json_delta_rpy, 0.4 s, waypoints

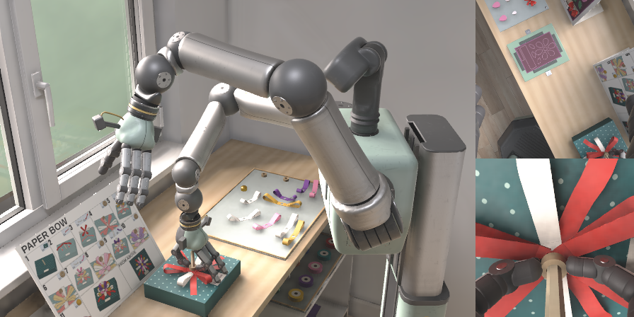R 475 -172 61, -2 0 -100, -90 44 2, 18, tips 0 -19 129, 23 90 139, 0 16 131, -23 91 138. L 589 197 551, 37 23 -90, 52 -85 0, 126, tips 0 76 145, 23 -74 147, 0 -74 147, -23 -74 147. Base. Camera 339 1317 1167, 0 -89 -45, -100 0 -1

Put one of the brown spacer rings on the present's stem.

{"right": {"position": {"x": 0.4, "y": -0.5, "z": 0.2}, "rotation": {"roll": 0.1, "pitch": 0.7, "yaw": 0.0}, "grip": 0.17, "thumb": {"thumb_x": 0.0, "thumb_y": -1.4, "thumb_z": -0.1}, "index": {"index_x": 0.0, "index_y": -0.1, "index_z": 0.1}, "middle": {"middle_x": 0.0, "middle_y": 0.9, "middle_z": 0.0}, "ring": {"ring_x": 0.0, "ring_y": 0.1, "ring_z": -0.1}}, "left": {"position": {"x": 0.3, "y": -0.2, "z": -0.2}}, "base": {"forward": -0.9, "left": -0.2, "turn_left": 0.0}}
